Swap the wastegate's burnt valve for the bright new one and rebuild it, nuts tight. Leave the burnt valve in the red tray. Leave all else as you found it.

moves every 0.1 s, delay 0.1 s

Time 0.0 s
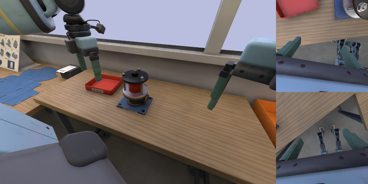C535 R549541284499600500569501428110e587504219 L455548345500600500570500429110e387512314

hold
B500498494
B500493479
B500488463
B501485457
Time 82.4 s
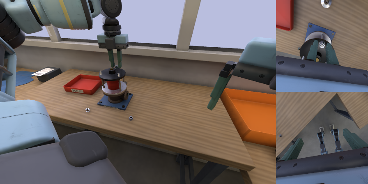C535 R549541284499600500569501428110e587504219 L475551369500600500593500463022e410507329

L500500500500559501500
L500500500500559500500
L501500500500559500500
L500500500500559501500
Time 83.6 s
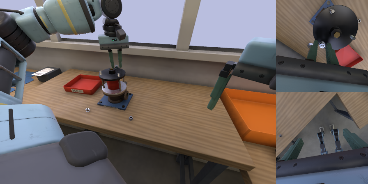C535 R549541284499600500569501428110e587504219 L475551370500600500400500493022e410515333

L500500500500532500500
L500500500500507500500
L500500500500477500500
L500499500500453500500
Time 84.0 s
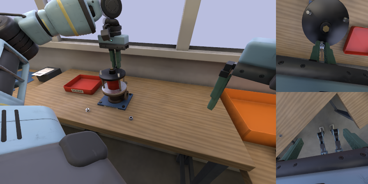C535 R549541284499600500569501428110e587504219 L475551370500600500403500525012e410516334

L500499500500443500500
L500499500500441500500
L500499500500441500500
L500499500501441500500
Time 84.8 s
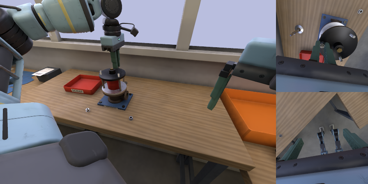C535 R549541284499600500569501428110e587504219 L475551369499600500493500400012e410510331

L500499500500441500500
L500499500501441500500
L500499500501441500500
L500499500500441500500
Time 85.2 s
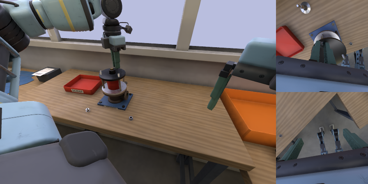C535 R549541284499600500569501428110e587504219 L475551369499600500574501433012e410507329

L500499500500441499500e501494497
L500499500501441500500
L500499500500441500500
L500499500500442500500
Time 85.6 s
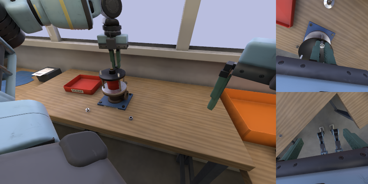C535 R549541284499600500569501428110e587504219 L475551369499600500599501516012e411503327

L500499500501442500500
L500499500501441500500
L500499500500441500500
L500499500500441500500
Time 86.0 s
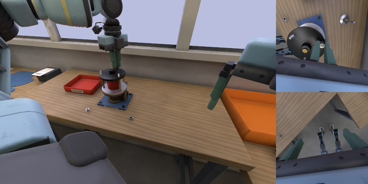C535 R549541284499600500569501428110e587504219 L475551369499600500549500587012e413498324

L500499500501442500500
L500499500501448500510
L500499500500468500500
L500499500500489500500
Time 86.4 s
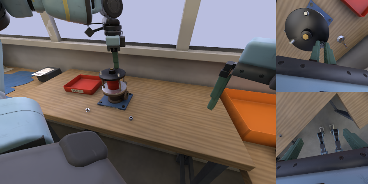C535 R549541284499600500569501428110e587504219 L475551369499600500471500596022e415492321

hold
hold
hold
L500500500500525500500
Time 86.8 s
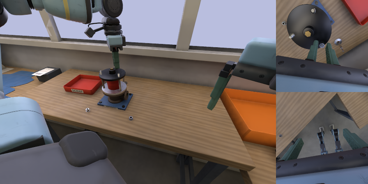C535 R549541284499600500569501428110e587504219 L475551369499600500467500595022e415492321

L500500500500550500500
L499501501500558500500
L500500501500558500500
L500500500500559501500
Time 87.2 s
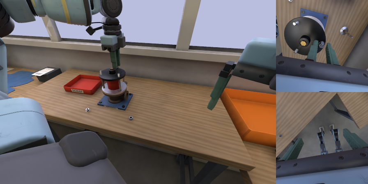C535 R549541284499600500569501428110e587504219 L475551370500600500547500588022e412499325

L500500499500559501500
L500501499499559500500
L500500500499559500500
L500500500500558500500
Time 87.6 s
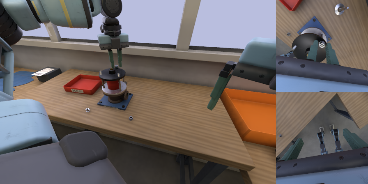C535 R549541284499600500569501428110e587504219 L475551369500600500598500518022e411504328

L500500500500558500500
L500501500500559501500
L500500501500559500500
L500500500500559500500
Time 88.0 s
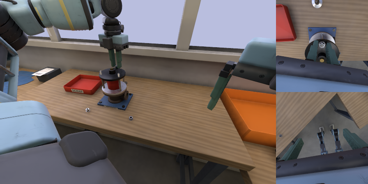C535 R549541284499600500569501428110e587504219 L475551370500600500575500434022e410508330

L500500500500559500500
L500500500500559501500
L500500500500558500500
L500500500500558500500
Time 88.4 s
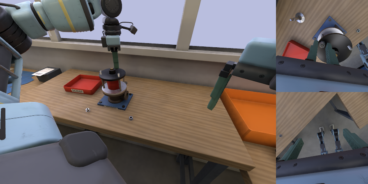C535 R549541284499600500569501428110e587504219 L475551370500600500496500400022e410511331

L500501500500559500500
L501500500500559500500
L500500500500559501500
L500500500500559500500
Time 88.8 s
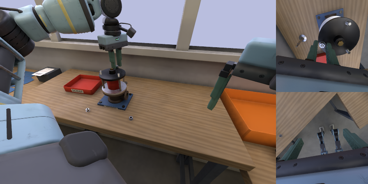C535 R549541284499600500569501428110e587504219 L475551370499600500419500441022e410513332

L500500500500559500500
L500500500500558500500
L500500500500555500500e500507503
L500501500500535500500
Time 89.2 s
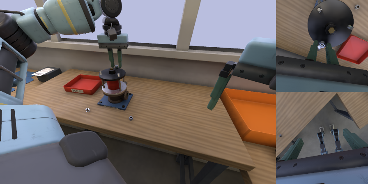C535 R549541284499600500569501428110e587504219 L475551370500600500403500524022e410515334

L500500500500513500478
hold
hold
hold
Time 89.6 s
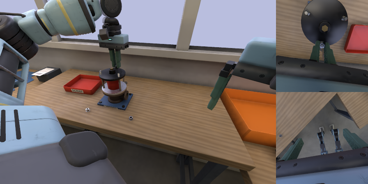C535 R549540284499600500569501428110e587504219 L475551370500600500406500535012e410516334

L501500500500496500500
L500500500500475500500e500491496
L500500500500453500500
L500500500500443500500
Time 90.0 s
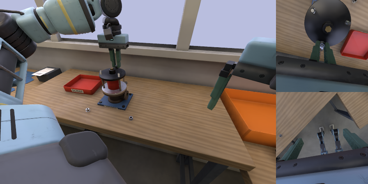C535 R549540284499600500569501428110e587504219 L475551370500600500400500499012e410513332

L500500500500441500500
L500500500500441500500
L501500500500441500500
L501500500500441500500
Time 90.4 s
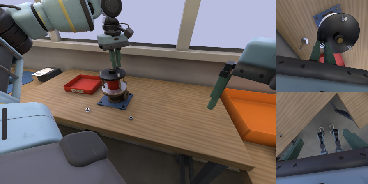C535 R549540284499600500569501428110e587504219 L475551370500600500439500421012e410510331

L500500500500442500500
L500500500500442500500
L500500500500441500500
L501500500501441500500
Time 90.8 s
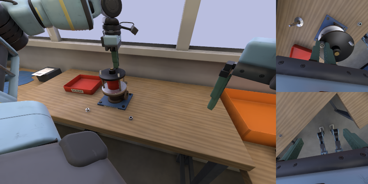C535 R549540284499600500569501428110e587504219 L475551369500600500523500403012e411506329

L501500500501441500500
L500500500500441499500
L500499500500441499500
L500499501500441500500e503492496
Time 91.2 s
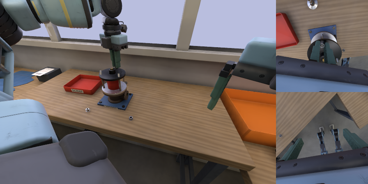C535 R549540284499600500569501428110e587504219 L475551369500600500591500458012e411502327

L500499501500442500500
L500499501500445500500
L500499501501447500500e502492496
L500499501501446500500
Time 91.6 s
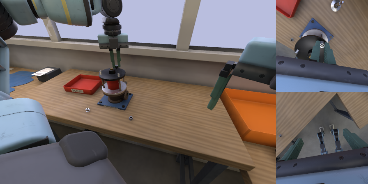C535 R549541284499600500569501428110e587504219 L475551369499600500592501540012e412499325

L500499501500444500500
L500499501500456500500
L500499500501475500500
L500498500501489500500
